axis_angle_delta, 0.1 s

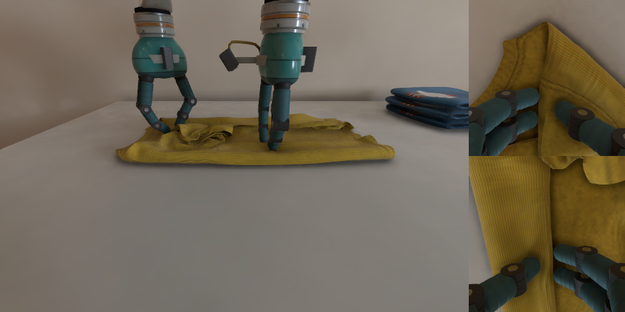R 479 -63 822, -1 0 -100, 100 -1 -1, 11, tips 0 -14 145, 12 14 146, -12 13 146. L 552 127 822, 0 0 -100, 59 -81 0, 14, tips 0 16 145, 12 -15 146, -12 -15 146. Base. Head 0 29. Camera 188 0 946, 88 0 -48, 0 -100 0

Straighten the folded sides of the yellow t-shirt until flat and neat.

right position: -0.1 0.0 -0.1; gripper: 1.0; thumb: 0.0 0.2 0.0; index: 0.0 -0.1 0.0; middle: 0.0 -0.1 0.0
left position: 0.1 -0.1 0.0; gripper: 0.7; thumb: 0.0 -0.3 0.0; index: 0.0 0.4 0.1; middle: 0.0 0.4 0.1
